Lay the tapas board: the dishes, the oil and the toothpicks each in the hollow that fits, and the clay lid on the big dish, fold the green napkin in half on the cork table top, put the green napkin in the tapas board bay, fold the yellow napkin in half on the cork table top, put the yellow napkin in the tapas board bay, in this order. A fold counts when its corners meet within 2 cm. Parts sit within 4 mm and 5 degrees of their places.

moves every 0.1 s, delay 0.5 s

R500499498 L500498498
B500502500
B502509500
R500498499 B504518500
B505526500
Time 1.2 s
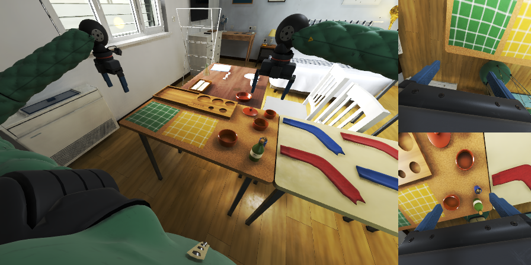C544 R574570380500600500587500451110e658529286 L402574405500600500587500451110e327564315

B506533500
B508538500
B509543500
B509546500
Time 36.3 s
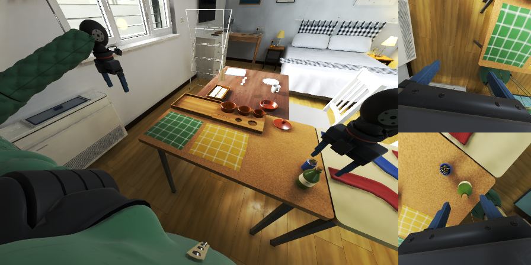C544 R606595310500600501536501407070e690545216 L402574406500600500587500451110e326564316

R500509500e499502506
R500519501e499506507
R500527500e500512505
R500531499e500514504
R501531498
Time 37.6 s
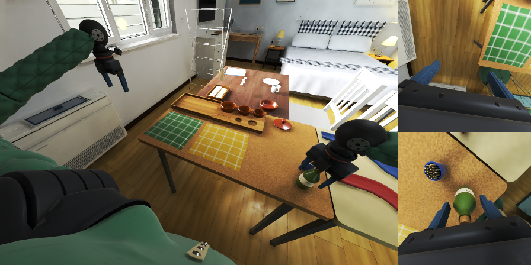C544 R606617310500600500536500407070e690553216 L402574406500600500587500451110e326564316

R500499499500500500460
R500499498500500500460
R500499498500500500490
R500499499500500500490
R500499499500500500490
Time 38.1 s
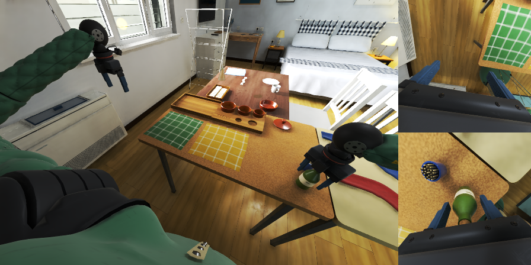C544 R606619310500600500536500407070e690554216 L402574406500600500587500451110e326564316

hold
hold
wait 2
R500491501
R498482506
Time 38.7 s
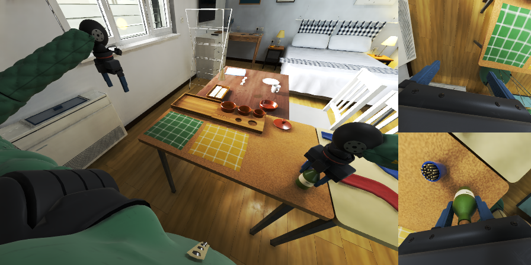C544 R606619310500600500536500407049e690554216 L402574406500600500587500451110e326564316

R494480520
R490483535e494491540
R487486544e490492550
R486489548e487495553
R486492548e485498552
R486493548e484499548 Le502499504
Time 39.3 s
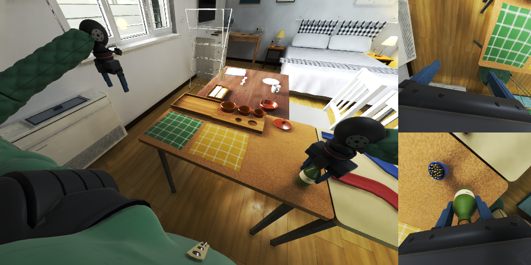C544 R605614312500600500536500407049e690553218 L402574406500600500587500451110e326564316

R486493548e482497548
R486494549
R486492549
R486493548
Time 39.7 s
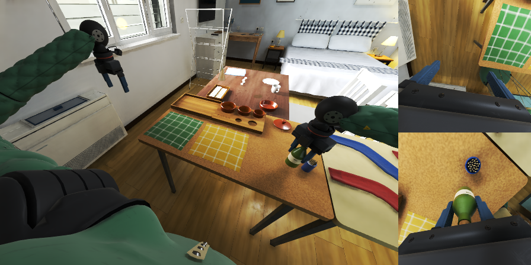C544 R600610329500600499536499407049e686550237 L402574406500600500587500451110e326564315

R487493547
R486493549
R486493548
R486493548e469498542
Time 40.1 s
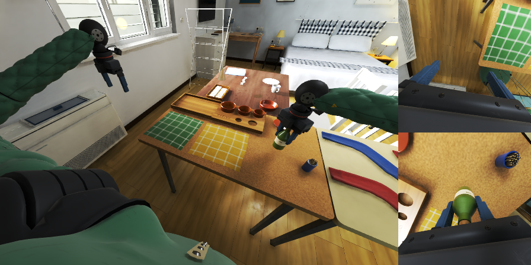C544 R594607353500600499536499407049e679549257 L402574406500600500587500451110e327565315

R487495546e469499539
R488497544e469500536
R491503533
R494506522
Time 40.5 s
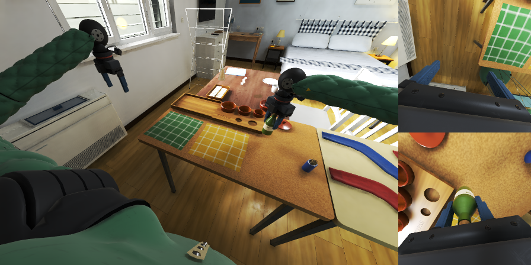C544 R588605375500600499536499407049e669548275 L402574405500600500587500451110e327564315

R499506510
R501504501
hold
R500499498
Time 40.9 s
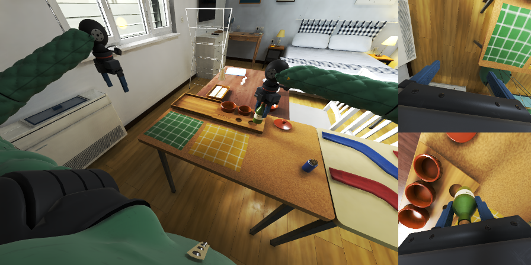C544 R583604393500600499536499407049e657547290 L402574405500600500587500451110e327565315

hold
hold
hold
hold
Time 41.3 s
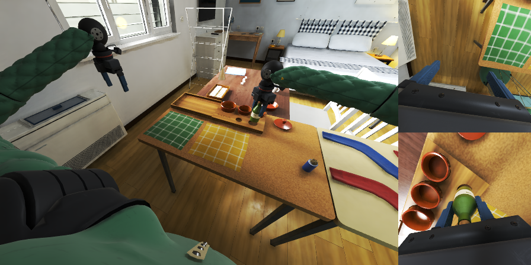C544 R581607399500600500536500407049e653548294 L402574405500600500587500451110e327564314

R501498498
R502498498
hold
hold
hold
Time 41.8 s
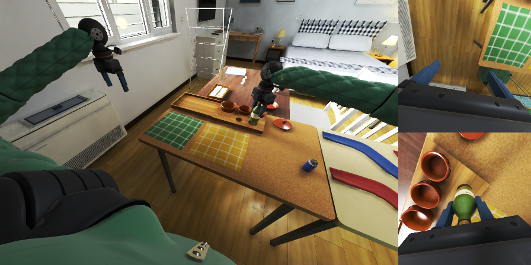C544 R581607399500600500536500407049e653548294 L402574405500600500587500451110e327564315

R499505498
R499512499
R500513499
R501509499
R500507499
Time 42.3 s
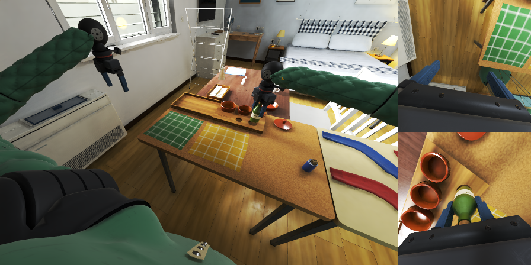C544 R581608399500600500536500407049e653548294 L402574405500600500587500451110e327564315

R500506498
R500503498
hold
hold
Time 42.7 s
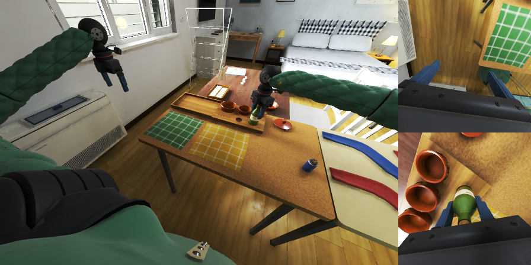C544 R581612399500600500536500407049e653551294 L402574405500600500587500451110e327564315

R500500499500500500512
hold
hold
hold
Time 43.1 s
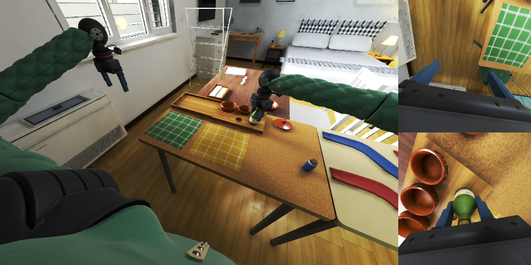C544 R581615399500600500536500407049e653552294 L402574405500600500587500451110e327564315

R501493499
R501483498
R500469498
R500457499
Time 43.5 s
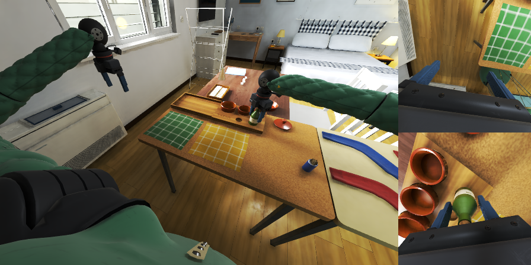C544 R581616399500600500536500407061e653552295 L402574405500600500587500451110e327564315

R502450497
R504449492
R510456482500500500495
R517470468
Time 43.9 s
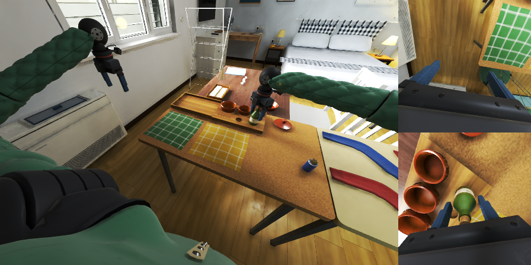C544 R581611399500600500536500407061e653551294 L402574405500600500587500451110e327564315

R522487459
R525500454e527502467
R524510454e526506466
R525514453e526508463
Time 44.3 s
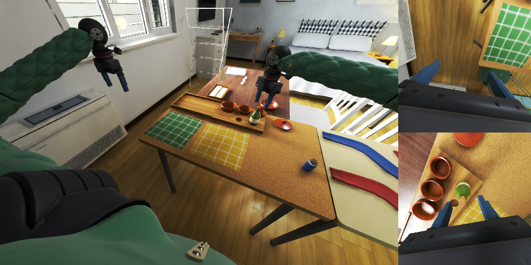C544 R582591397500600500536500407061e654542293 L402574405500600500587500451110e327564315

R525515453
R524513454
R525514453
R525514454
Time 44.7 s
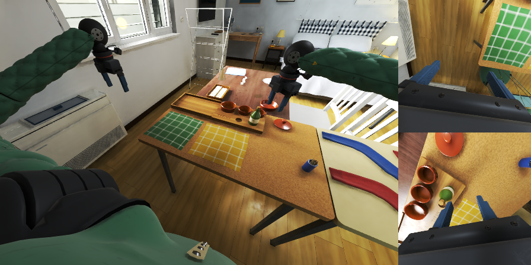C544 R591587380500600501536500407056e665539279 L402574405500600500587500451110e327565315

R524513455
R525514453e516508456
R524515454e515507454
R523516456e512508456
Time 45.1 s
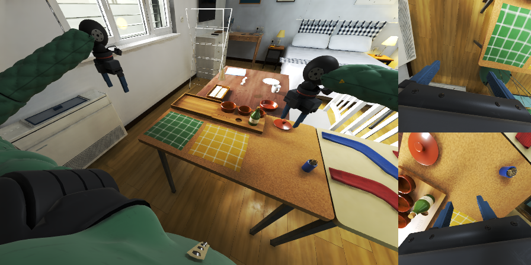C544 R601593362500600501536500407056e677542261 L402574405500600500587500451110e327565315

R520517463
R514517474
R508514485
R503510494
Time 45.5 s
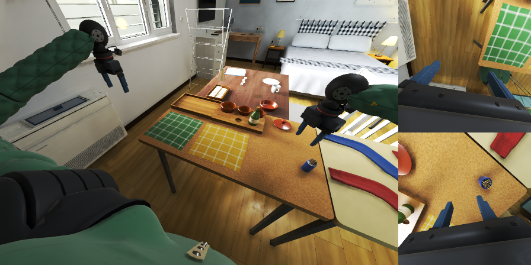C544 R612601340500600500536500407056e685547240 L402575406500600500587500451110e326565315

R500504498
R500501499
hold
hold
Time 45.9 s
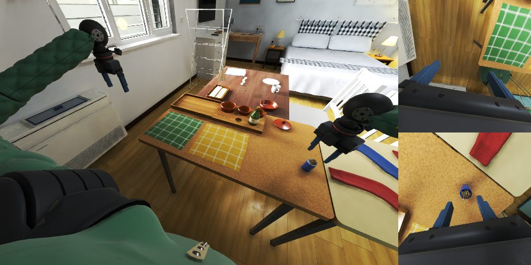C544 R619608327500600500536500407056e689550223 L402574406500600500587500451110e326565316

R500508500
R500519501
R500527500
R500529499
R500525499
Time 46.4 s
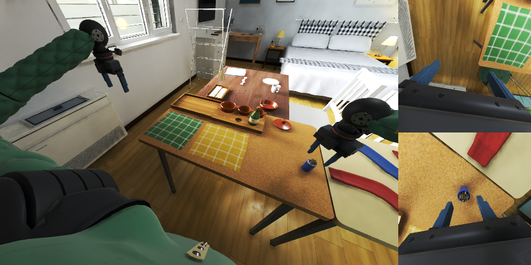C544 R620610326500600500536500407056e689551221 L402574406500600500587500451110e326564315

R500517498e499505505
R500508499
R500501499
hold
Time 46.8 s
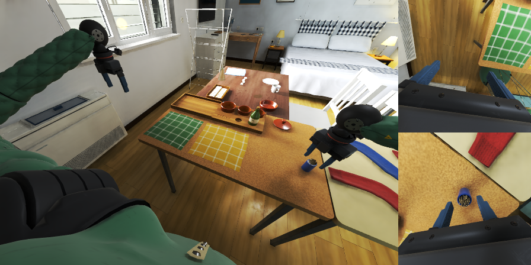C544 R620616327500600500536500407056e689555222 L402574406500600500587500451110e326564316

R501499498500500500460
R501500499500500500460
R500500499500500501460
R500499499500500501460
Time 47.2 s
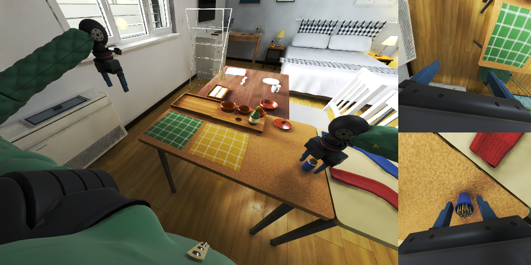C544 R620626327500600500536500407056e689557222 L402574406500600500587500451110e326565316

hold
hold
hold
hold
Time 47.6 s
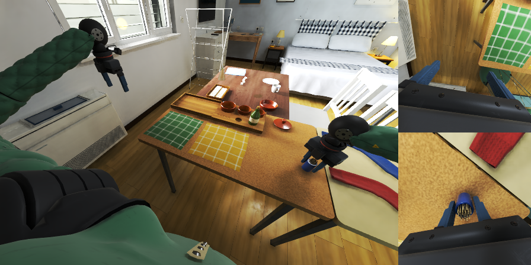C544 R620626327500600500536500407041e689557222 L402573406500600500587500451110e326564316

hold
hold
R500499499
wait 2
R498489502
R495479506
R486473517
R478473529
R473474537
R471477539e484489553
R471479539
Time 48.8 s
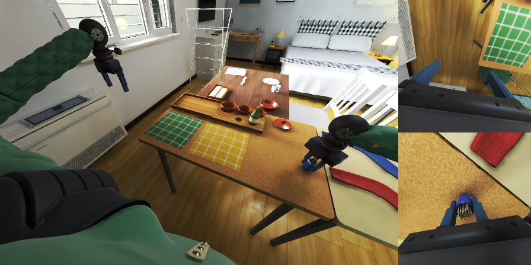C544 R619624327499600500536500407035e689557223 L402573406500600500587500451110e326564316

R470478540
R470479539
R470479539
R470478540
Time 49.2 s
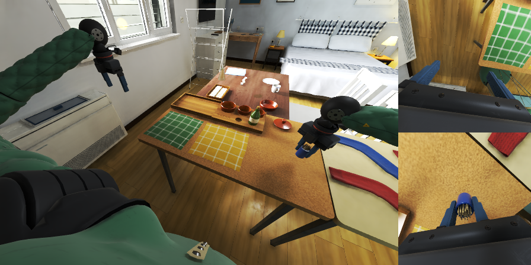C544 R611613339499600499536500407035e686553238 L402574406500600500587500451110e326564316

R471479540e471488547
R470479540
R471479539
R470479539
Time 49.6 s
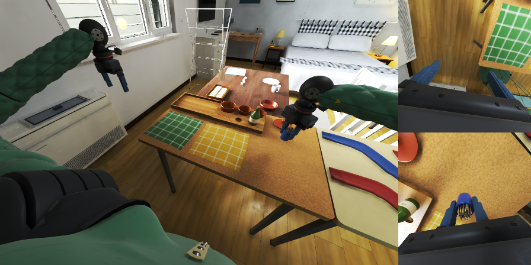C544 R598605357500600499536500407035e678549258 L402574406500600500587500451110e327564315

R470479540
R470484540
R471493539
R473512535
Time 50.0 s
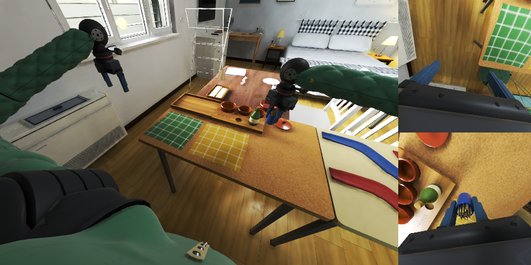C544 R585597374500600499536499407035e667544277 L402574405500600500587500451110e327564315

R480530527
R488542517
R493547510
R497542503
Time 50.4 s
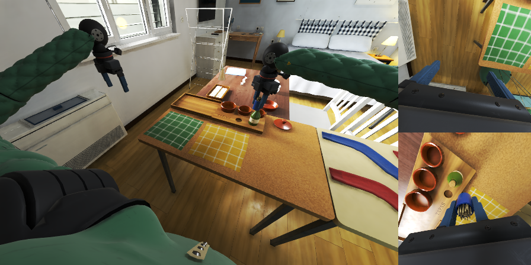C544 R572589392499600499536499407035e653540294 L402574405500600500587500451110e327564315

R499530500
R500517499
R500508498
hold
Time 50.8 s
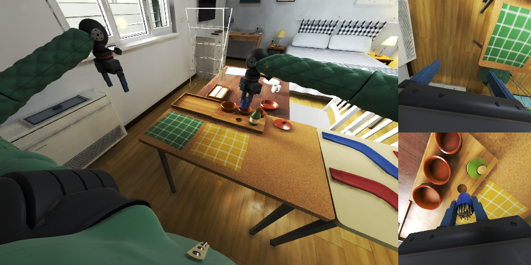C544 R563600405500600499536499407035e642546305 L403574405500600500587500451110e327564314

R501500498
hold
hold
R501505499
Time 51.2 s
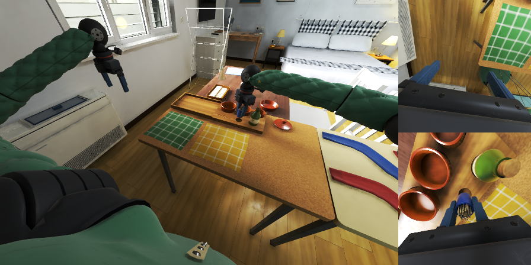C544 R562614407499600500536500407035e640553306 L402574405500600500587500451110e327564314

R501513498
R501514498
R501510499
R500508499
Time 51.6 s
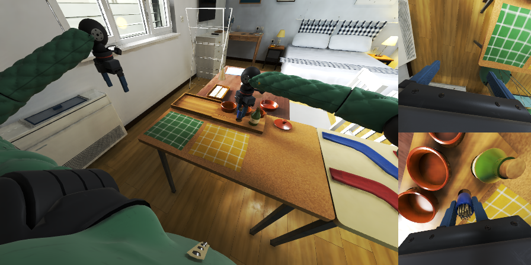C544 R562615407499600500536500407035e640554306 L402574405500600500587500451110e327564314

R500508498e494505504
R500504498 Le501496503
hold
hold
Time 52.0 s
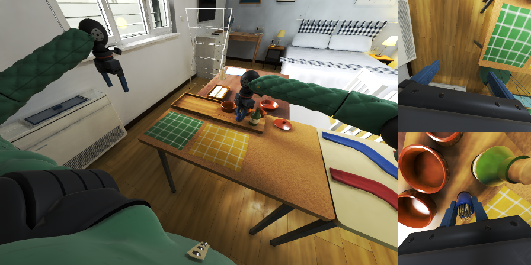C544 R562619406499600500536500407035e640556306 L402574405500600500587500451110e327564315

R500500499500500500500
R500500499500500500512
hold
hold
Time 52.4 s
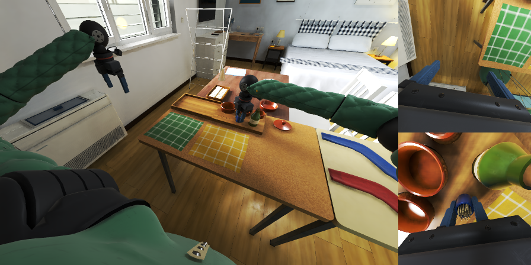C544 R562624406500600500536500407035e640559306 L402575405500600500587500451110e327565314

hold
R501496498
R501487498
R500476499
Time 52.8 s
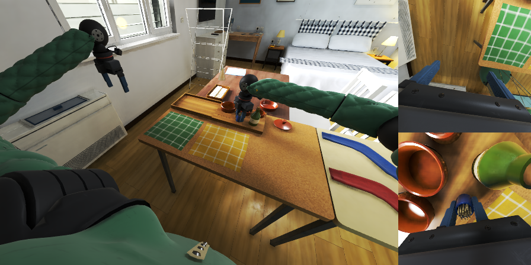C544 R562624407500600500536500407035e640558306 L402574405500600500587500451110e327564315

R500462499
R501451499
R503446498
R507446498500500500497
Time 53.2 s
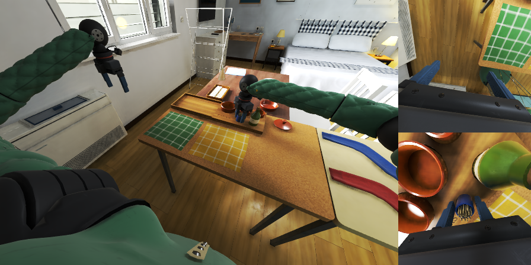C544 R562624406500600500536500407047e640558306 L402574405500600500587500451110e327564314

R520455497e503479496
R535468496e511483489
R546486495e516495486
R551501495
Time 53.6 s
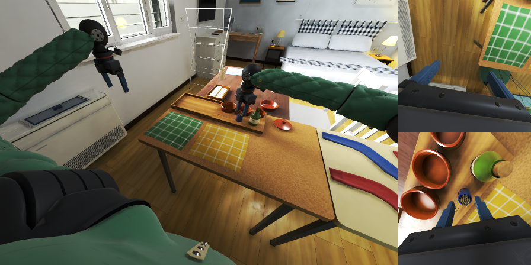C544 R562609406500600500536500407047e640551306 L402574405500600500587500451110e327565314

R553511494
R553513494
R553513494
R553514494
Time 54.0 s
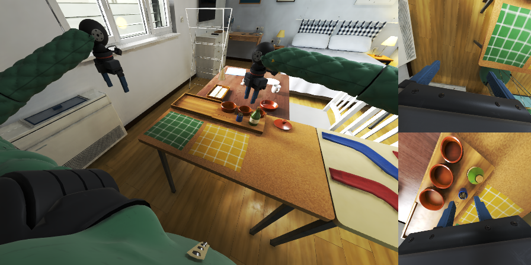C544 R571590406500600500536500407044e645540302 L403574405500600500587500451110e327564315

R551516494
R552519495
R546524495
R541530495
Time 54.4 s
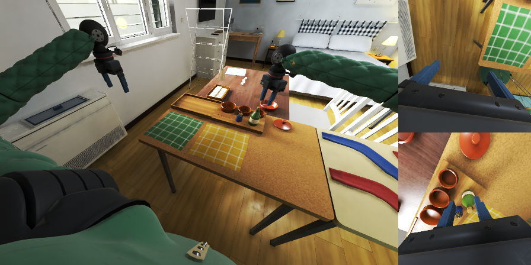C544 R593594404500600500536500407044e654543292 L402575405500600500587500451110e327565314

R526530496
R513525498
R504517499
R501509499
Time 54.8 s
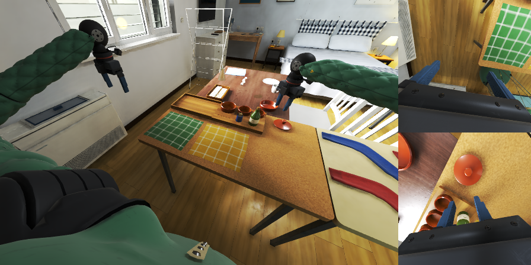C544 R615601402500600500536500407044e662548284 L402574405500600500587500451110e326565314

hold
hold
hold
R499508499
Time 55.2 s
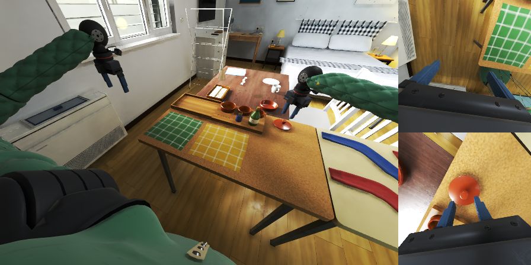C544 R627614401500600500536500407044e665554279 L402575405500600500587500451110e326565314

R498518499
R499521499
R500516499
R500508499
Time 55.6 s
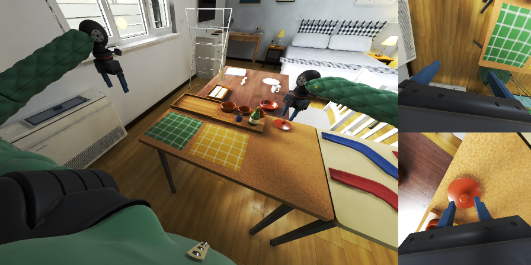C544 R628617401500600500536500407044e666555279 L402575405500600500587500451110e326565314

hold
hold
R500498498501500500460
R500499499501500500460
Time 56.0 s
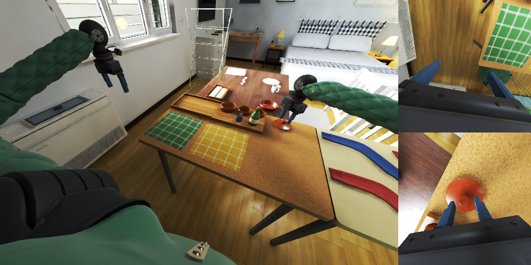C544 R627622401500600500536500407044e665559280 L402575405500600500587500451110e326565314

R501499499500500500460
R501499499500500500465
R500499499
hold
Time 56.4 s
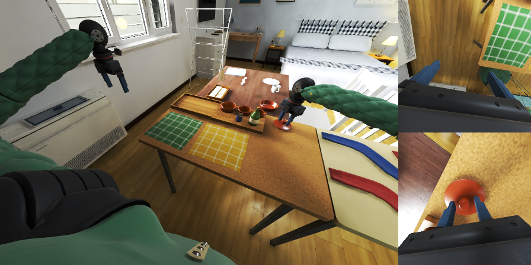C544 R627626401500600500536500407044e665560280 L402575405500600500587500451110e326565314

hold
hold
R500489499e495494508
R498477499
